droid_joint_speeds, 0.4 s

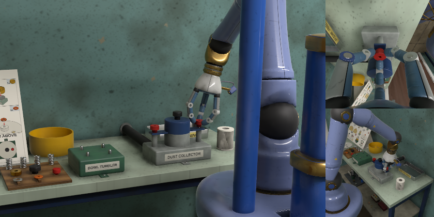R joints 15 11 11 116 16 55 -166, 439 31 116, 0 26 -97, -89 44 12, 22, tips 0 -19 145, 16 9 145, -17 9 147. Torso joints 441. Base. Camera -1069 747 521, 91 -36 -22, -36 -93 1

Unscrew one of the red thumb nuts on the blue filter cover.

[0.00, 0.00, 0.00, 0.00, 0.01, 0.00, -0.01, 0.81, 0.000, -0.021, 0.007, 0.024, 0.016, 0.009, -0.028, 0.006, 0.012, 0.000, 0.000, 0.000, 0.000]
